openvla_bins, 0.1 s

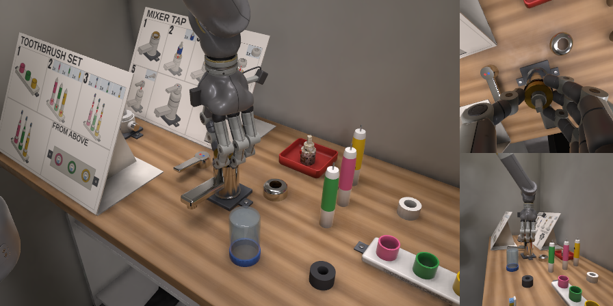R -11 -6 902, 3 83 56, 52 47 -71, 43, tips 0 -31 176, 30 20 176, 0 36 179, -30 22 176. Base. Camera 616, -2 -83 -56

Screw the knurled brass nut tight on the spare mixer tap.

128 128 128 128 134 132 48 128 128 128 128 128 128 128 128 128 128 128 128 128 128 128
